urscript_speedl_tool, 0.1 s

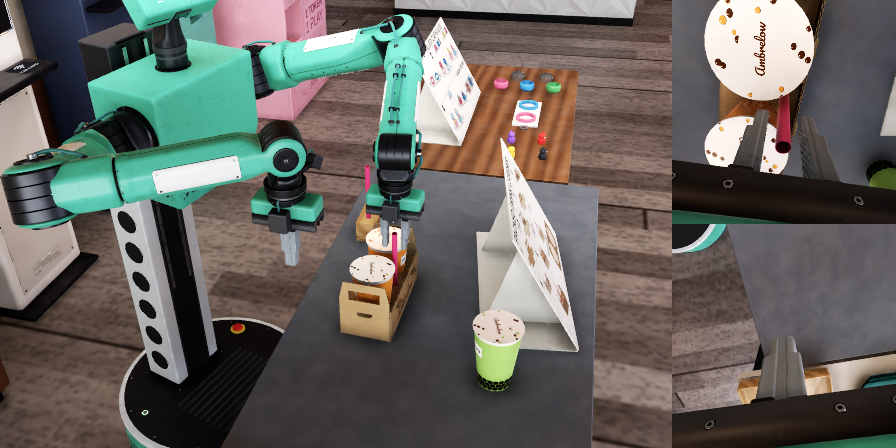R -110 720 1018, -1 100 1, 95 1 -32, 0. L 82 857 1252, -1 100 0, 95 1 -32, 28. Base. Camera 1028, -3 54 84, 100 5 0

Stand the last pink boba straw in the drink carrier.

speedl(in_tool([0.000, 0.000, 0.000, 0.00, 0.00, 0.00]), a=5) # right
rq_move(255) # right
speedl(in_tool([0.034, -0.019, -0.197, 0.00, 0.00, 0.00]), a=5) # left
rq_move(164) # left
set_base([0.000, 0.000, 0.00])
